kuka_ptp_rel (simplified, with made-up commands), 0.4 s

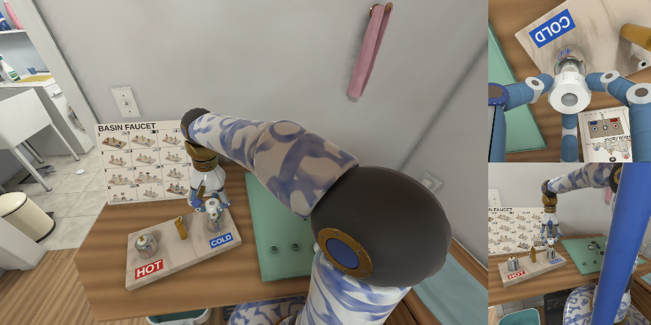R joints 1 2 32 102 -1 77 -16, 380 183 138, -1 0 -100, 68 73 0, 38, tips 0 -27 146, 24 13 146, -23 13 146. Torso joints 374. Base. Camera 25 139 570, 77 -11 -62, -14 -99 0

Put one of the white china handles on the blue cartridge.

PTP_REL {A1 -0.20, A2 0.71, A3 -0.01, A4 2.18, A5 -0.40, A6 -2.78, A7 0.33}
GRIP(23.0)
